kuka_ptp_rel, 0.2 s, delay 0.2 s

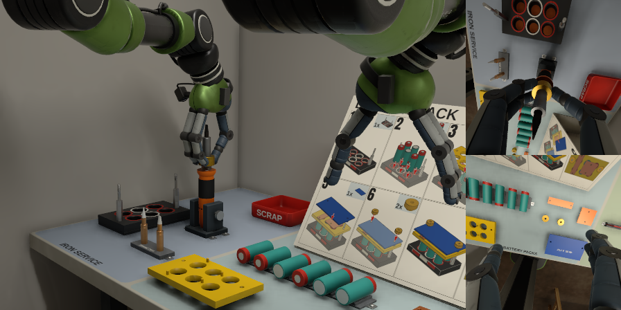R joints -21 17 79 40 -96 88, 518 22 1002, 4 2 -100, 44 -90 0, 126, tips 0 -75 146, 12 74 147, -12 74 147. L joints 32 17 70 13 -54 158, 548 493 947, -8 -2 -100, 97 24 -8, 19, tips 0 18 143, 12 -17 145, -12 -18 146. Torso joints 834. Base. Camera -47 -471 1178, 55 81 -20, 83 -56 1

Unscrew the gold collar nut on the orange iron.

R: PTP_REL {A1 -0.01, A2 0.04, A3 -0.08, A4 0.00, A5 0.02, A6 -0.01}
L: PTP_REL {A1 1.09, A2 0.91, A3 -1.23, A4 7.81, A5 -3.92, A6 -15.26}
L: GRIP(25.1)
L: SET_thumb({thumb_x 0.0, thumb_y 3.5, thumb_z 0.5})
L: SET_index({index_x 0.0, index_y -2.8, index_z 0.5})
L: SET_middle({middle_x 0.0, middle_y -2.7, middle_z 0.3})
